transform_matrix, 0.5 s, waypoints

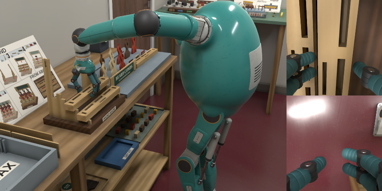R 15 -390 491, 1 -2 -100, 0 100 -2, 21, tips 0 -20 146, 12 18 146, -12 18 146. L 326 564 967, 0 -2 -100, 99 17 0, 50, tips 0 34 145, 12 -33 147, -12 -32 147. Base. Camera -600 1567 1586, 49 -76 -43, -84 -54 -1
right matrix: -1.000 0.000 0.013 0.015 0.000 1.000 -0.015 -0.390 -0.013 -0.015 -1.000 0.491; gripper: 0.021; thumb: 0.000 -0.020 0.146; index: 0.012 0.018 0.146; middle: -0.012 0.018 0.146
left matrix: -0.168 0.986 -0.002 0.326 0.986 0.168 -0.015 0.564 -0.015 -0.004 -1.000 0.967; gripper: 0.050; thumb: 0.000 0.034 0.145; index: 0.012 -0.033 0.147; middle: -0.012 -0.032 0.147
base: 0.000 0.000 0.000

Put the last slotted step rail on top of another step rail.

left matrix: -0.168 0.986 -0.002 0.326 0.986 0.168 -0.015 0.563 -0.015 -0.004 -1.000 0.985; gripper: 0.054; thumb: 0.000 0.036 0.145; index: 0.012 -0.035 0.147; middle: -0.012 -0.035 0.147
